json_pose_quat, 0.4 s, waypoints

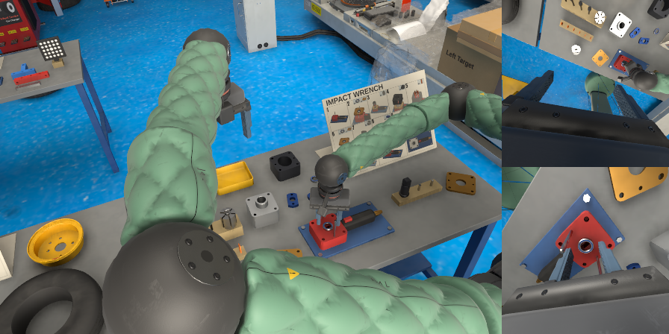R 599 136 83, 0 0 -100, 65 76 0, 47. L 638 415 502, 0 0 -100, 0 -100 0, 110. Camera 3 675 1035, 66 -33 -67, -52 -85 -9
{"right": {"position": [0.599, 0.136, 0.083], "rotation": [0.000, -0.346, -0.938, 0.000], "gripper": 0.047}, "left": {"position": [0.638, 0.415, 0.502], "rotation": [0.001, 1.000, 0.000, -0.001], "gripper": 0.110}}

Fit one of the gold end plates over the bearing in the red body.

{"right": {"position": [0.598, 0.126, 0.145], "rotation": [0.000, -0.351, -0.937, 0.000]}}
